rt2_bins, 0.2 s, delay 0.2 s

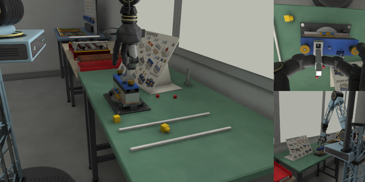R 533 -114 172, -2 5 -100, -14 99 5, 8, tips 0 -19 157, 30 95 176, 0 13 159, -30 94 176. Base. Camera 371 -1009 423, 20 91 -36, 98 -21 1

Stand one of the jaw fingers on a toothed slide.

0 128 128 124 128 128 128 255 128 128 128 128 128 128 128 128 128 128 128 128 128 128 128
